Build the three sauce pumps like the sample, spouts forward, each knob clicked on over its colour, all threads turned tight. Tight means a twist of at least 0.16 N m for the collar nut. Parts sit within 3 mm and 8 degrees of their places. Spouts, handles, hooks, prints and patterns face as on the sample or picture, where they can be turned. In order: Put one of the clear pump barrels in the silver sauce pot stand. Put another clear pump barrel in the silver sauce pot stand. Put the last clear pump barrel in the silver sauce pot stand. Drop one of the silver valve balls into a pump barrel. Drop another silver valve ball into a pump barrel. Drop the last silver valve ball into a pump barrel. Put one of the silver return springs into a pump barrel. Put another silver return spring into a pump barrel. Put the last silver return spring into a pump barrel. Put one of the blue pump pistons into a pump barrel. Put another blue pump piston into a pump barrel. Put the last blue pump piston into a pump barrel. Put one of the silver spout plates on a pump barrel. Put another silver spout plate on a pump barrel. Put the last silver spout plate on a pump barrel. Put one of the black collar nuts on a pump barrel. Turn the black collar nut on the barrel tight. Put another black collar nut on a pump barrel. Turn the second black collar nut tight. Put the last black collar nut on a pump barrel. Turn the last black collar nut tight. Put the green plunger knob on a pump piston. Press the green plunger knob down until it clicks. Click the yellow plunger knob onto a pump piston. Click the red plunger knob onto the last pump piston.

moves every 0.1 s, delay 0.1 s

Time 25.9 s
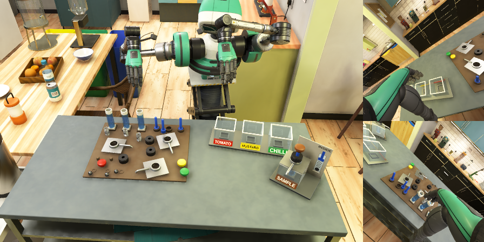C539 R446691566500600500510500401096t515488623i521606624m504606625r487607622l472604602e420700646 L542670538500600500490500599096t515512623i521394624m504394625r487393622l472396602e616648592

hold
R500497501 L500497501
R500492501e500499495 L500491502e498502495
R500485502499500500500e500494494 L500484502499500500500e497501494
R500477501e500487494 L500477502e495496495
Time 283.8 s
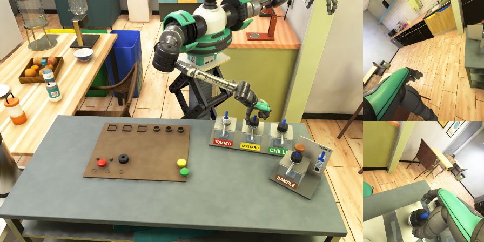C539 R581711510504600500590496544071t515504624i524590625m506590625r490541562l478540555e482640520 L669630623500600500435500576096t515512623i521394624m504394625r487393622l472396602e639639702

R505499504r500500502l501500502
R504499512e502495500
R505499520t499501500r500500502l501500502e503492500
R510500522t500503501
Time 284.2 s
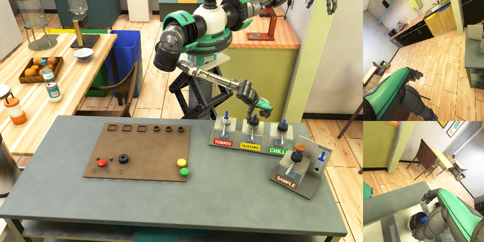C539 R583711513504600500590496543075t515500624i524590625m506590625r490541564l479540558e484639520 L669630623500600500435500576096t515512623i521394624m504394625r487393622l472396602e639639702

R516500517r500499501
R521500508t500505501l500499501
R523501498t499507501
R520501487t497506500l500500501
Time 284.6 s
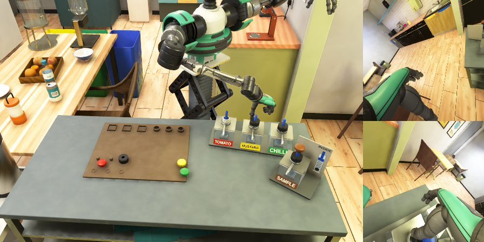C539 R589711519504600500590497543074t518501625i524590625m506590625r490540566l479539559e488637520 L669630624500600499435501576096t515512623i521394624m504394625r487393622l472396602e639639702

R513501480
R502501476t494501499
R491501477t493496499e497502500
R482501482t495494499
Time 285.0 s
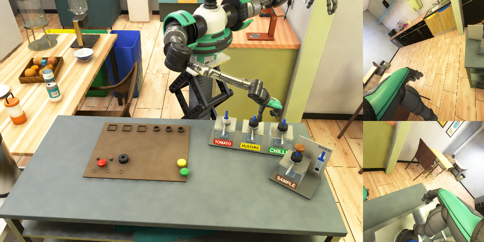C539 R594711511504600500590496543064t515511625i524590625m506590625r490540566l478539560e494640519 L669630624500600499435500576096t515512623i521394624m504394625r487393622l472396602e639639702

R476501490t498491500
R475502502t502489500
R478501512t505489500
R486500520t508493500
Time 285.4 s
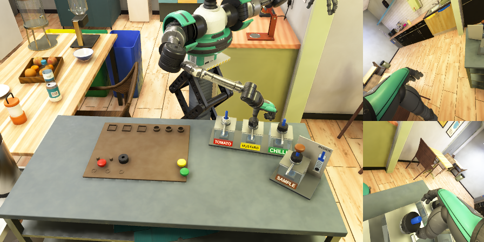C539 R586711508504600500590496544072t507503624i524590625m506590625r490540566l478539560e488640519 L669630623500600500435500576096t515512623i521394624m504394625r487393622l472396602e639639702

R495500524t510498500
R507500523t509501501
R516500518t506504501e513494499
R521500508t502505501
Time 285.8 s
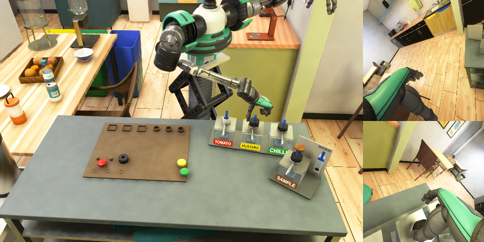C539 R585711517504600500590496543078t518497624i524590625m506590625r490540566l478539560e484639520 L669630623500600500435500576096t515512623i521394624m504394625r487393622l472396602e639639702

R522501498t500506500
R518500487t498504500
R512500481t496503500
R502500476t493500500
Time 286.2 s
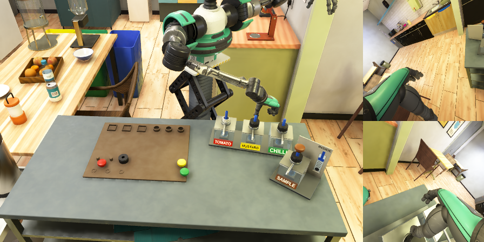C539 R593712516504600501590496543069t522507625i524590625m506590625r490540566l478539560e492639519 L669630624500600499435501576096t515512623i521394624m504394625r487393622l472396602e639639702

R492501475t491496500
R482502480t492493499
R475502489t496490499e482500500
R473502502t500488499e477497501
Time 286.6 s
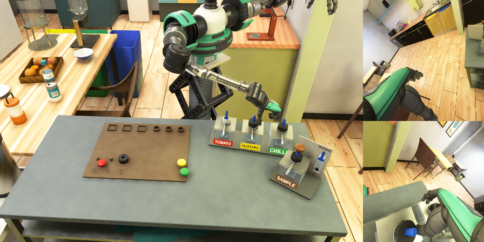C539 R591712508504600500590496543065t510510624i524590625m506590625r490540566l478539560e493641519 L670630623500600500435500576096t515512623i521394624m504394625r487393622l472396602e639639702

R476501513t504490499e476495502
R485500522t505494500e482495502
R496499525t507498500
R508500522t505501501
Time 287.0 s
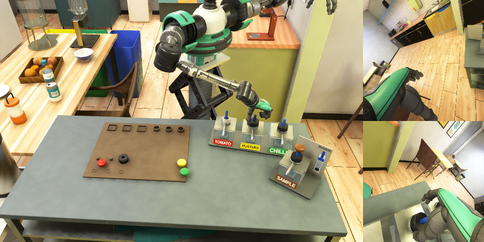C539 R583712512504600500590496544077t511498623i524590625m506590625r490540566l478539560e484640520 L669630623500600500435500576096t515512623i521394624m504394625r487393622l472396602e639639702

R517501516t503504501
R523500507t501505501
R521500497t500505501
R500500485t498505500e502501500
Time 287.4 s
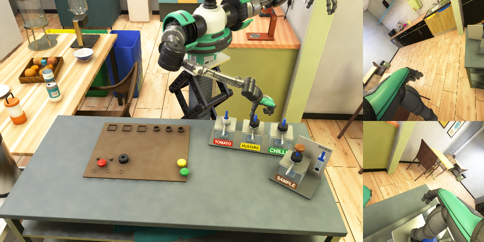C539 R590712519504600500590497543076t519500624i524590625m506590625r490540566l478539560e488639519 L669630623500600500435500576096t515512623i521394624m504394625r487393622l472396602e639639702

R477501476t496504500
R466502473t492500499
R469504474t488491499
R481502481t486492499
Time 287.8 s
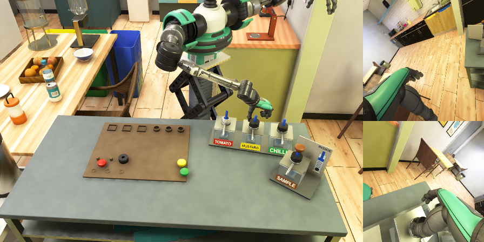C539 R582712512504600500590497543068t522508624i524590625m506590625r490540566l478539560e485640520 L669630625500600499435501576096t515512623i521394624m504394625r487393622l472396602e639638703

R492502491
Rt499499500
Rt502501501
hold
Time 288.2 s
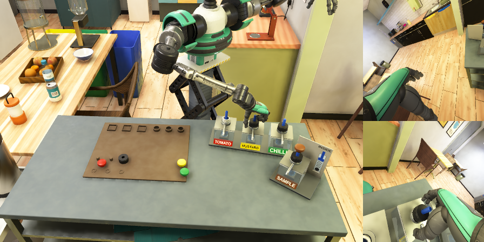C539 R579713507504600500590496543073t513502624i524590625m506590625r490540566l478539560e481641520 L669630623500600500435500576096t515512623i521394624m504394625r487393622l472396602e639639702

hold
hold
hold
R504498502
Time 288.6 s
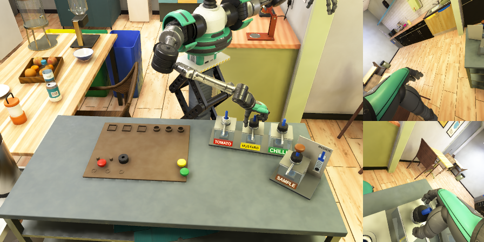C539 R579713508504600500590496543072t515504625i524590625m506590625r490540566l478539560e481641520 L669630623500600500435500576096t515512623i521394624m504394625r487393622l472396602e639639703

R507497505
R509496506
R508497507
R505497513e502492500
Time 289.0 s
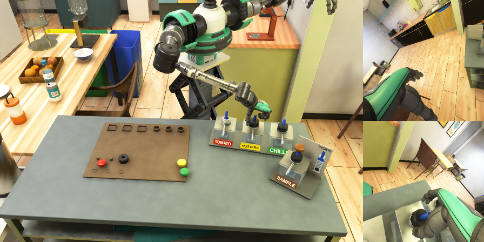C539 R582712510504600500590496543072t515504625i524590625m506590625r490540566l478539560e483641520 L669630624500600500435500576096t515512623i521394624m504394625r487393622l472396602e639639703

R504499521
R509500522
R516499518t501502500
R522500508t500503500
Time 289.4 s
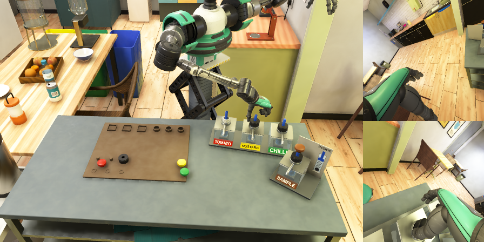C539 R585712517504600500590497543075t516500624i524590625m506590625r490540566l478539560e484638520 L669630623500600500435501576096t515512623i521394624m504394625r487393622l472396602e639639702

R524500498
R520500487t498505500
R513501479t495503500
R502501474t493500499
